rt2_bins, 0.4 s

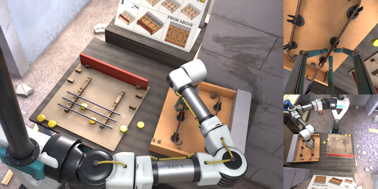R 569 -359 76, 13 1 -99, -8 100 0, 21, tips 0 -17 200, 15 8 200, -15 8 199. Base. Camera -236 -400 1243, 55 16 -82, 37 -93 6

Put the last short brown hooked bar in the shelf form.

0 90 125 133 128 128 128 219 128 127 128 129 128 128 127 128 128 128 128 128
